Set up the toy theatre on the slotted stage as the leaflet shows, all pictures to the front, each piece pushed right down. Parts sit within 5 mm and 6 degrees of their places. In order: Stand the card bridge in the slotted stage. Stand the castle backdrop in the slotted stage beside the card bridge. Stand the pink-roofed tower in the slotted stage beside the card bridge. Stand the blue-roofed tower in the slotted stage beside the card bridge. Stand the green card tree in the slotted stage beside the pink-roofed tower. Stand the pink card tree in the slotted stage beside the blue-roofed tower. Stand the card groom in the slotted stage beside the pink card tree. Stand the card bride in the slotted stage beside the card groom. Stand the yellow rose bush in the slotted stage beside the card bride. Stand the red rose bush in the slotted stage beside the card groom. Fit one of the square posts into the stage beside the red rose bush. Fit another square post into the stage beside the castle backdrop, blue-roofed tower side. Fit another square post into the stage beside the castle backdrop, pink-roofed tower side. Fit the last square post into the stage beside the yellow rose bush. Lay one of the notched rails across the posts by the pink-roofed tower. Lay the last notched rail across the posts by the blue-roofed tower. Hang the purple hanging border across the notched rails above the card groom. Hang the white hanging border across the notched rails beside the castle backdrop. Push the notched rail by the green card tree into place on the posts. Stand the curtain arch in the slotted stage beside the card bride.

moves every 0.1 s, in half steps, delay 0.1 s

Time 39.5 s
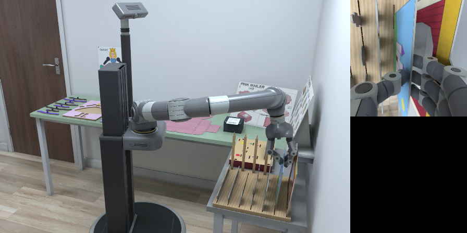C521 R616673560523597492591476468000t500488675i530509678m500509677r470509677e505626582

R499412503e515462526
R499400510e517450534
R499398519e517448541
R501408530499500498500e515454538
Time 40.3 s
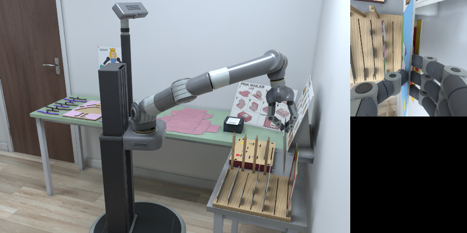C521 R616640574525596491591474468000t500488675i530509678m500509677r470509677e508609594

R501486597496500493500e477486493
R502498606497500490500e477494488
R502506606496500489500e480500486
R501514604497500488500e487506486
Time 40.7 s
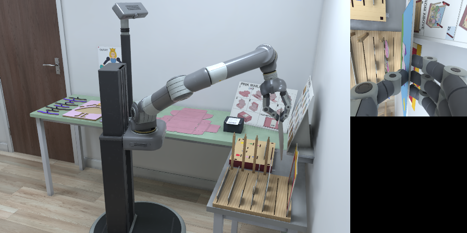C521 R617639596532594487589466469000t500488675i530509678m500509677r470509677e503607591

R501518604496500486500e493510488
R501522604496500486500e500510493
R501526604496498486500e508510498
R503534600496498489500e517514502
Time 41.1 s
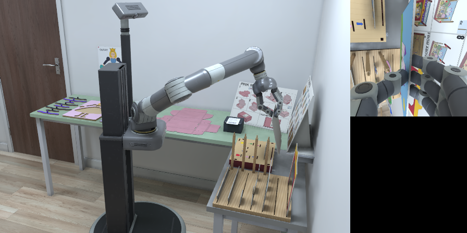C521 R617644622543589483584454470000t500488675i530509678m500509677r470509677e503609590

R502538598496500489500e525514506
R502546594497500490500e528514509
R500552591499500494500e533516513
R501558585500500496500e538520517
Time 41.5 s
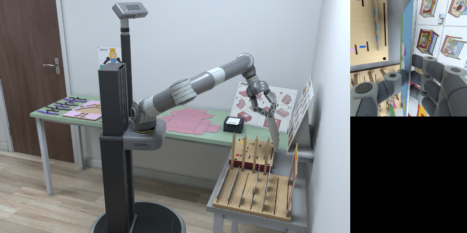C521 R618655643548586481581448471000t500488675i530509678m500509677r470509677e509612592

R502562582500498496500e539522519
R501556569498498497500e536518518
R501546553
R500536532
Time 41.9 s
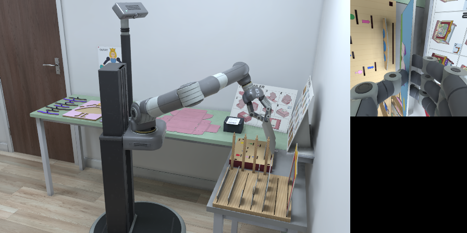C521 R618666656550584480580446472000t500488675i530509678m500509677r470509677e518616597

R499528514502500499500
R499516503
hold
hold
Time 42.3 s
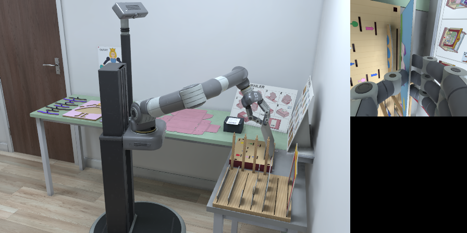C521 R618670658550584480579446472000t500488675i530509678m500509677r470509677e519617597

hold
R496506500498500497500
R489514502499498494500
R488518503499498494500
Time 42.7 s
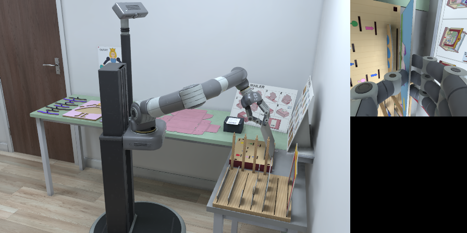C521 R617672658552583480578444473000t500488675i530509678m500509677r470509677e518618596

R488516503499500494500
R489512504
R490506503499500498500
R489506504
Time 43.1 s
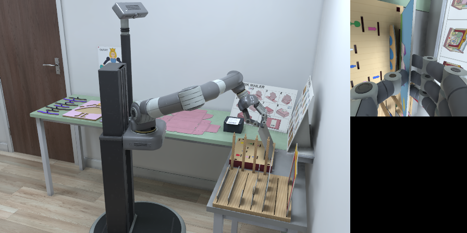C521 R615675659555581480577442473000t500488675i530509678m500509677r470509677e517619594

R490504503501500502500
R515494494504500514500e514508508
R542486485509500527500
R556486481512500532500
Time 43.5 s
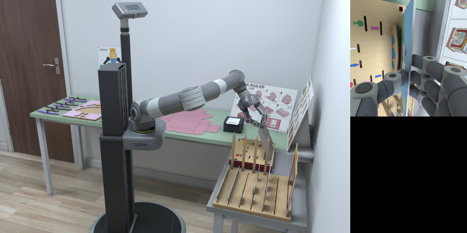C521 R619673657543589483584454471000t500488675i530509678m500509677r470509677e520620597

R557488478512500532500
R557494478514500531500
R552498479513500530500
R533500485507500517500e531510537
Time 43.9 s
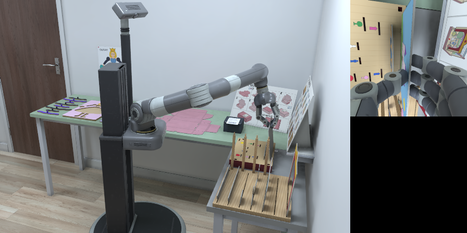C521 R629672653523597492591476468000t500488675i530509678m500509677r470509677e530619609

R513502495503500505500
Rt500518491r500492497
hold
R500500500
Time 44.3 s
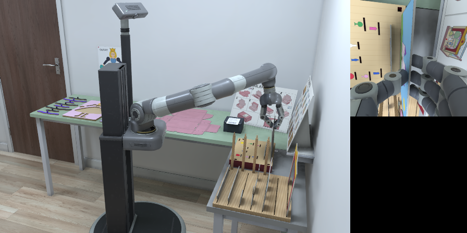C521 R631672652520598493592479467000t500488675i530509678m500509677r470509677e531620610

R503504498500500500500
R507512496502500503500
R510518497503500505500
R511520496501500506500
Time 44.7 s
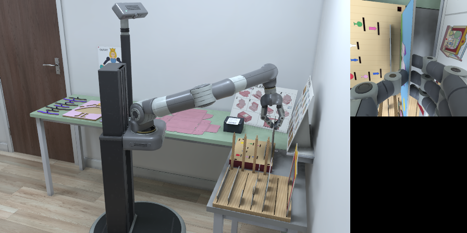C521 R632673652519598494592481467000t500488675i530509678m500509677r470509677e533621611

R508514498
R503510498501500502500
hold
hold
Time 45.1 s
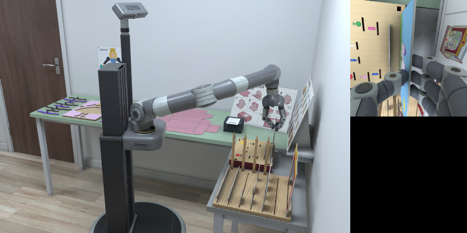C521 R633674651517598495593482467000t500488675i530509677m500509677r470509677e534622613

Rt500511495i500494497m500495498r500495498
Rt500502500i500499500m500499500r500499500
Rt500499500i500501500m500501500r500501500
Rt500497500i500502500m500502500r500502500
R500510500t500496500i500503500m500503500r500503500
Rt500494500i500506500m500505500r500506500
Rt500494500i500506500m500505500r500506500
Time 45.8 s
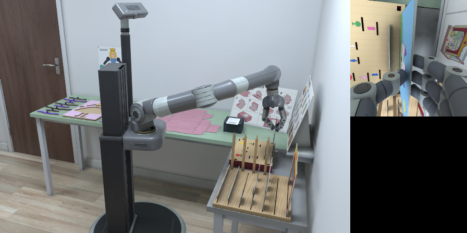C521 R633675651517598495593483467006t500484675i530513678m500513677r470513678e534622613

Rt500496500
hold
Rm500502500
hold
Rm500501500
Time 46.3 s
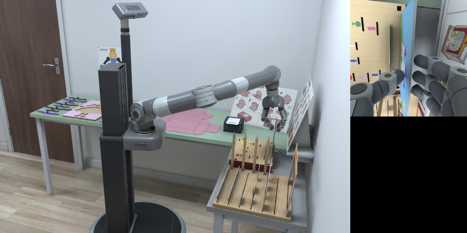C521 R633675651517598495593483467014t500480675i530518678m500518678r470517678e534622613

hold
Rm500500501
hold
R500494500t500495500i500505500m500505500r500505500
R500476500
R499462498m500504500
R497462495
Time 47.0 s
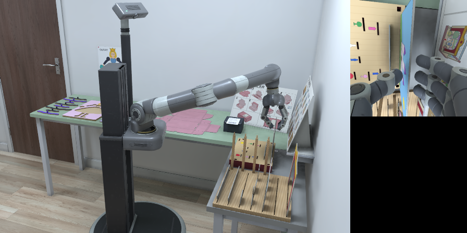C521 R633669651517598495593483467023t500476675i530522678m500522678r470522678e533620614

R494466482
R486472457e484488481
R478472434501500502500e473490465
R473474414e463486457
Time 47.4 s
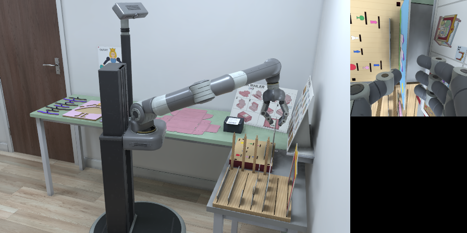C521 R630664643516599495593483467024t500475675i530522678m500522678r470522678e529616610

R468476403e458484455
R465480400499500503500e456488456
R465482397e459490462
R465486397500500504500e458492464
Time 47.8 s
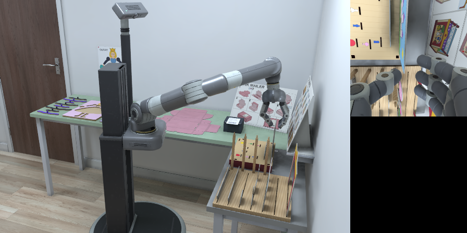C521 R622659617515599495593484467024t500475675i530522678m500522678r470522678e519613600

R465496397e461496465
R466510399e464502463
R467524401499502503500e464512463
R468538405500502504500e467518464
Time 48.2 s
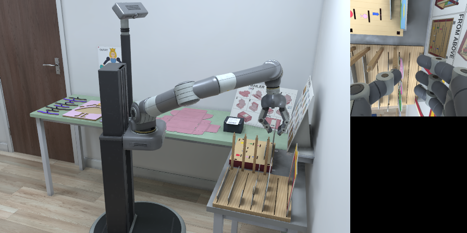C521 R614662595513599496593486467024t500475675i530522678m500522678r470522678e510614592

R470548409e469524463
R472558412e471530462
R474560420e473532465
R478552434e477528472
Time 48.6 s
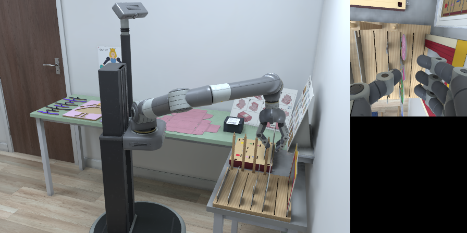C521 R609673578512599496593488466024t500475675i530522678m500522678r470522678e503621583

R484542454e485524479
R490536476
R498526492
R499512498
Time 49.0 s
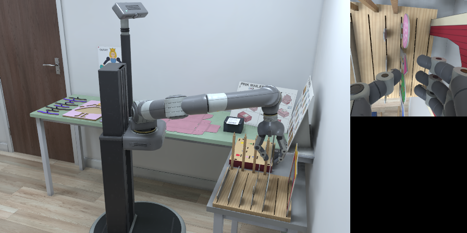C521 R606681571512599496593487467024t500475675i530522678m500522678r470522678e500625580

hold
hold
hold
R500514500t500504500i500496500m500495500r500496500
R500532500
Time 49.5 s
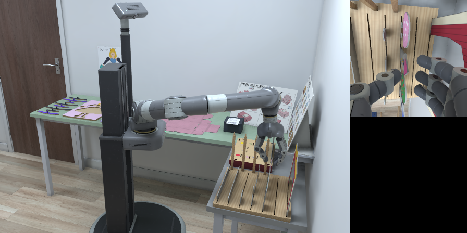C521 R606682571512599496593487466024t500475675i530522678m500522678r470522678e500626579

R500548500i500496500m500495500r500496500
R500554500t500504500i500495500m500495500r500496500e500530488
R500546500500498500500t500504500m500495500r500496500e498530489
R499532503t500504500i500495500m500495500r500496500e499524491
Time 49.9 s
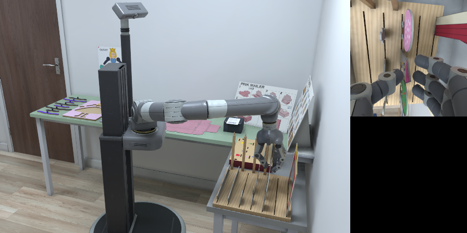C521 R606692571512599496593488467013t500480675i530517678m500516678r470517678e500632577

R498516501500500500500t500504500i500495500m500495500r500495500e500510496
Rt500504500i500495500m500495500r500496500
R500500500t500504500i500495500m500495500r500495500
Rt500504500i500495500m500496500r500495500
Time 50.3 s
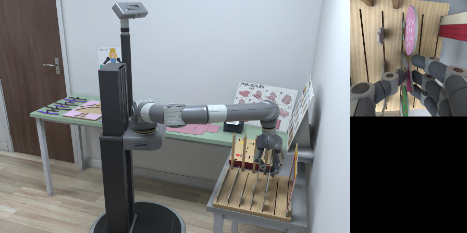C521 R606695571512599496594488467002t500485675i530511678m500510678r470511678e500633576

Rt500499500i500496500m500499500r500495500
Rt500505498i500498499m500496498r500498499
Rt500513494i500495497m500492496r500496497
Rt500520491i500492496m500490495r500493496
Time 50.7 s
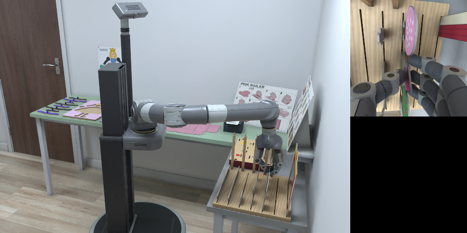C521 R606695571512599496594488467000t500487675i530508677m500508678r470508677e500633576

R500496500t500518491
R500482500m500489496r500492497
R500460500t500517492
R500432500
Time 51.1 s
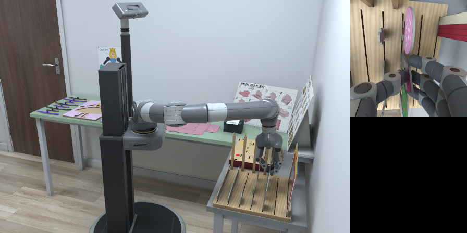C521 R606691571512599496594488467000t500488675i530508677m500508678r470508677e500630577

R501412502i500492496m500489495e508454521
R501400506e511452526
R501396509e511448531
R500396521e511446535
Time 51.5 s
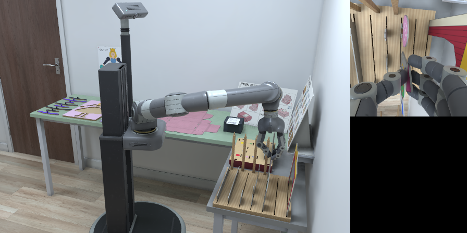C521 R606667573512599496594487467000t500488675i530507677m500508678r470508677e501619583

R504400535e512446540
R505406548499500498500e511450538
R506412557e511456538
R505422569498500497500
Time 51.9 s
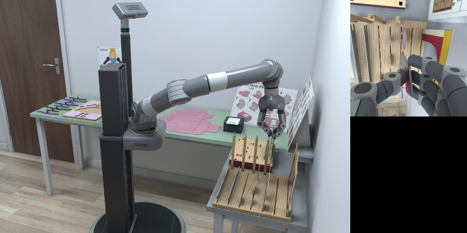C521 R607646584513599495593486467000t500488675i530507677m500508678r470508677e504608591

R508432581497500495500
R509446590497500495500
R508460597498500492500e504480519
R509478602497500490500e500492507
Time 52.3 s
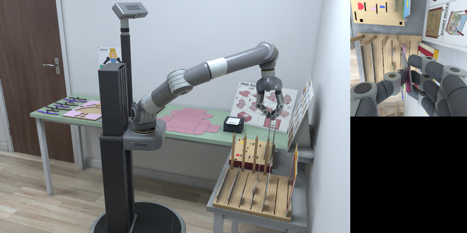C521 R609636602518598493593481467000t500488675i530507677m500508678r470508677e504601597

R509490602497500488500e500496504
R511504605497500488500e503502501
R508518604496500486500e510510497
R508532600496500486500e513516495
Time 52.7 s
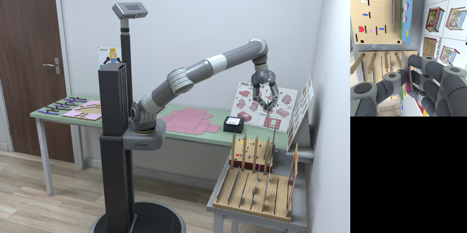C521 R612637625527596490590471468000t500488675i530507677m500508678r470508677e505601598

R507544595497500488500e520520498
R509554590497500488500e525524499
R508560588498498489500e532528502
R506566582498498492500e534528506
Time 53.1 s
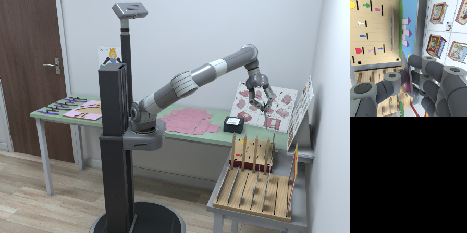C521 R614648646536592487587462469000t500488675i530507677m500508678r470508677e511606598

R506572578499500494500e538530510
R507574575499500494500e540532513
R508576572500500496500e542534517
R506578570500500496500e544536520
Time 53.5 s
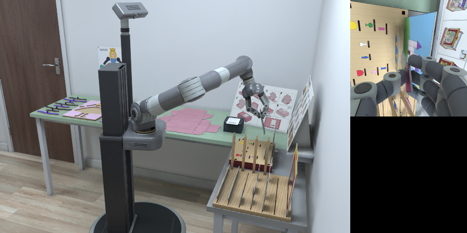C521 R615664663540591485585458469000t500488675i530507677m500508678r470508677e520613602

R505578569e544534523
R504568562501498497500e539532523
R504558551e531528521
R503546528499500498500e521524513
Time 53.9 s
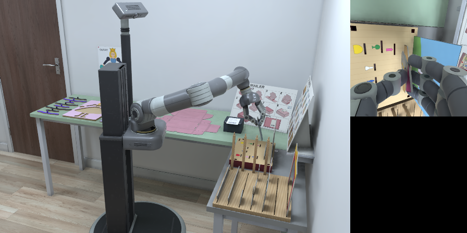C521 R617682677541590485585456470000t500488675i530507677m500508678r470508677e529619608

R500532512499500498500
R498516504
hold
hold
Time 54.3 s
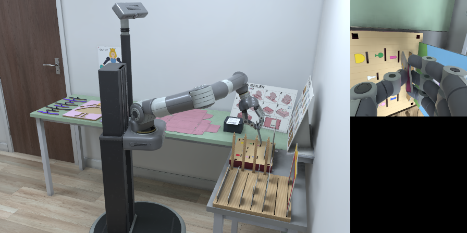C521 R617685678542589485584455470000t500488675i530507677m500508678r470508677e531622608

hold
R492506502498498492500i500493498m500488495
R482514506494498482500
R479518508492498479500
R481518507493498481500
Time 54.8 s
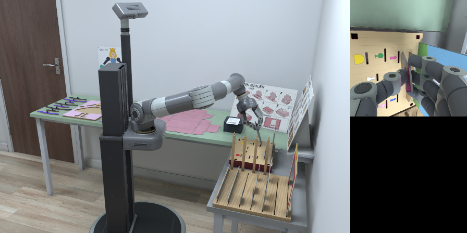C521 R614687679552584482579445473000t500488675i530508678m500508678r470508677e529621606

R481518507493498481500
R480516505493498481500
R482512506496500489500
R489508504
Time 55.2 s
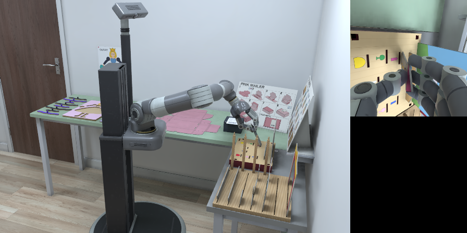C521 R610690680562576479572435476000t500488675i530508678m500508678r470508677e528620606

R490508503
R490506503500500504500
R505496497504500514500e502510496
R523488491508500525500
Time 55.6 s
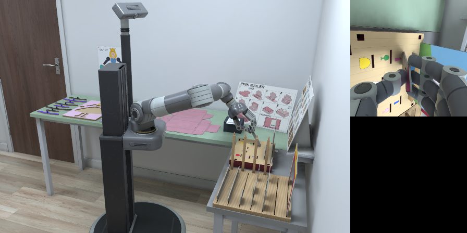C521 R608691681560577479574437476000t500487675i530508678m500508678r470508677e528621606

R534488487511500531500
R535488489512500532500
R534492487511500531500
R536496486511500526500e519516517
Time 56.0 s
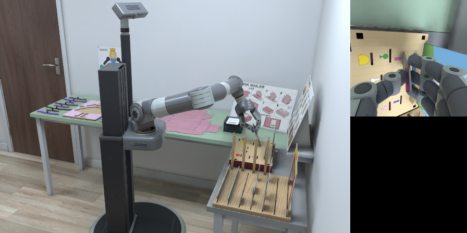C521 R616689678538592487587460471000t500488675i530508678m500508678r470508677e531623608

R534498487510500524500e522516522
R531500489509500523500i500492496r500494497e522512526
R519502493505500513500
hold
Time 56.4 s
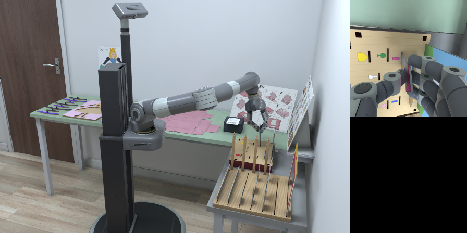C521 R622688676523597493592476469000t500488675i530508678m500508678r470508677e535625612

hold
hold
R503508498
R506516499
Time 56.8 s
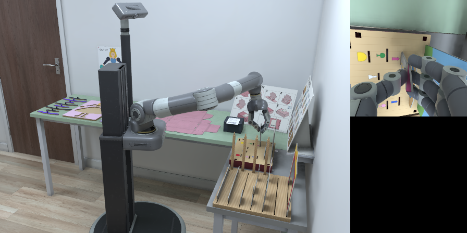C521 R622688676523597493592476469000t500488675i530507677m500508678r470508677e535626612

R506520499
R506520499
hold
hold
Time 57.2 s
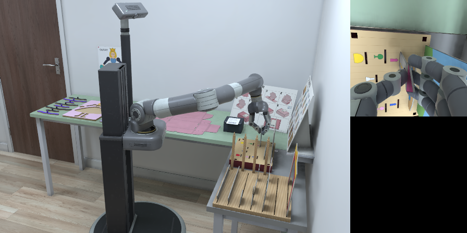C521 R623691676523597493592476469000t500488675i530508677m500508678r470508677e536627613

hold
R500510500t500509496i500496498m500494497r500496498
Rt500499500i500499500m500499500r500499500
Rt500498500i500501500m500501500r500501500
Rt500497500i500502500m500502500r500503500
Rt500496500i500504500m500504500r500504500
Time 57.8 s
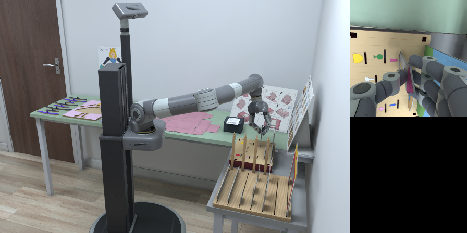C521 R623692676523597493592476469001t500486675i530509678m500510678r470510677e536627612

Rt500494500i500508500m500508500r500506500
Rt500494501r500506501
Rt500497501
hold
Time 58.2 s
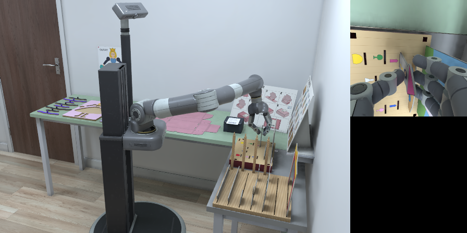C521 R623692676523597493592476469015t500480675i530517678m500518678r470517678e536627612

hold
R500482500t500495500i500506500m500505500r500506500
R500464500
R498452501e495476507
R499450498e494478506
